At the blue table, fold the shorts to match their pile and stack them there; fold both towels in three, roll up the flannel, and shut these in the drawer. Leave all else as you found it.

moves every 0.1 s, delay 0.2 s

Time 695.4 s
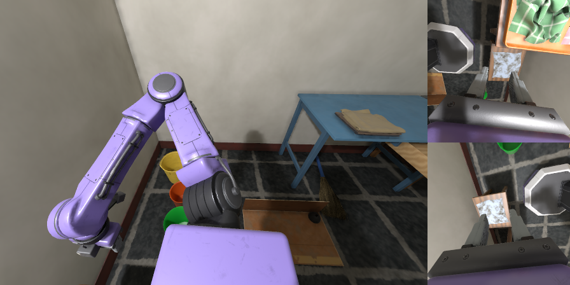C542 R424635286482598501598518493044e472546351 L416635186483599501402483508044e454553111 E414542

R488547483e456509476
R487550481500500501500e454515474
R487550480500500501500e456520474
R489549481500500502500e459524473
R489550481e462527473
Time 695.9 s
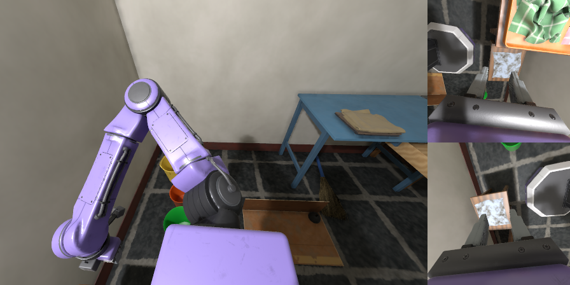C542 R420650280482598502598518493044e460548344 L416635186483599501402483508044e454553112 E414542

R489549480e465530472
R488550480499500502500e469533473
R488550481e473536474
R488553482e476541473
R487555484500499500500e479542473
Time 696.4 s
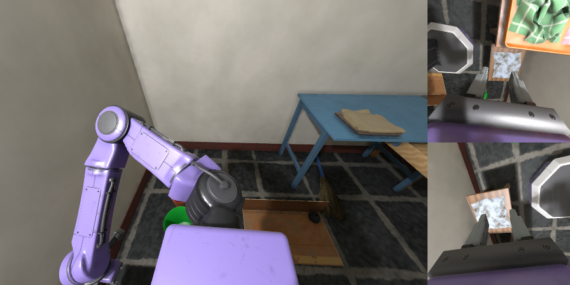C542 R415671272480598502598520493044e444559332 L416635186483599501402483508044e454553112 E414542

R487558484e482544473
R487558485499499499500e486545471
R487559485499499499500e490546472
R487558485e494546472
R487559485e498549471
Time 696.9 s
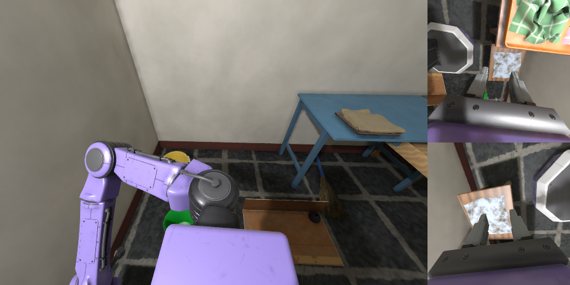C542 R410692266481598502598520494044e435576320 L416635186483599501402483508044e454553111 E414542

R487558485500499500500e501549468
R487559485500499499500e506550467
R488557486
R491548489499499500500
R495537493
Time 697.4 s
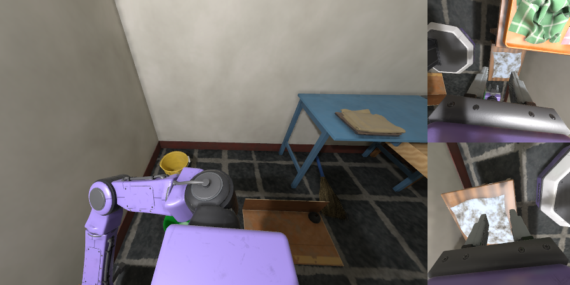C542 R404720259483598502598517495044e433597307 L416635186483599501402483508044e454553111 E414542

R497529497
R498527499
R498527499
R499525499500500500500
R499517499
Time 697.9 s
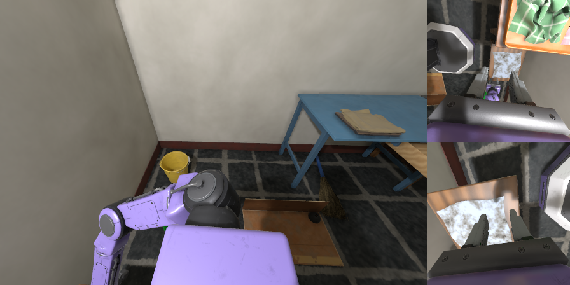C542 R402735257483598501598517495044e438612297 L416635186483599501402483508044e454553111 E414542

hold
R499502500
hold
hold
R503484502e491485513
R505466504e482469524
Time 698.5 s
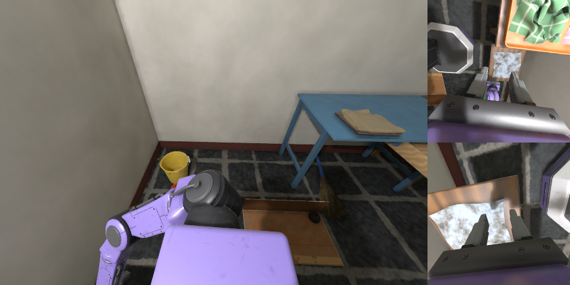C542 R401741257483598501598517495044e442618293 L416635186483599501402483508044e454553111 E414542

R507451506e477455531
R508448507e481454531
R508449507
R508449508
R509448510
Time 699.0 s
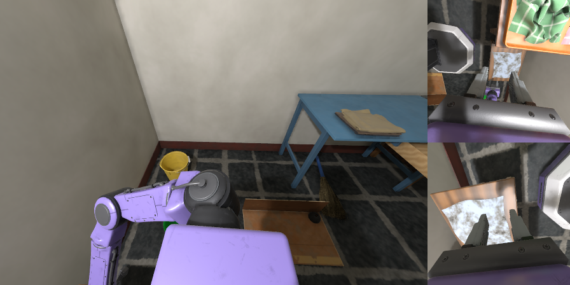C542 R404726258482598501598518496044e436606301 L416635186483599501402483508044e454553111 E414542

R511447514e497456530
R512447516e501457531
R513447517e505457532
R513447517501501500500e507457529
R513447517e511458529
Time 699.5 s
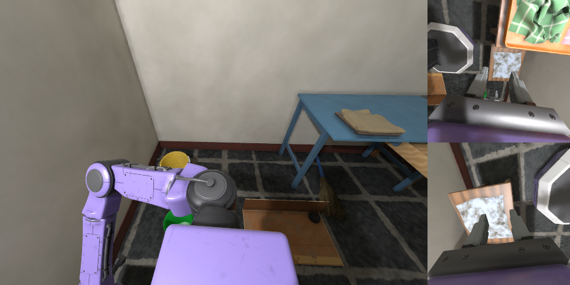C542 R408704264482598500598518496044e433587314 L416635186483599501402483508044e454553111 E414542

R513446517
R513446517500501499500
R513446518
R513447518500501499500e524461526
R513448517e528464528
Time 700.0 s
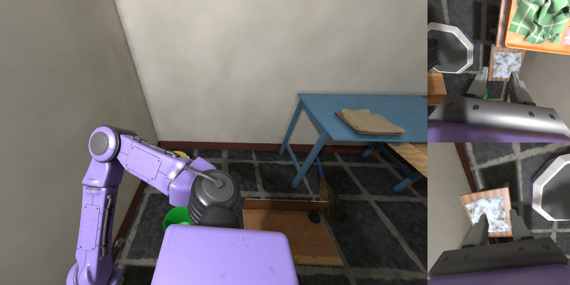C542 R413681271482598501598518495044e438569326 L416635186483599501402483508044e454553111 E414542

R512448516
R512448516
R512448516
R512448516e540475525
R512448516500501499500e542480525
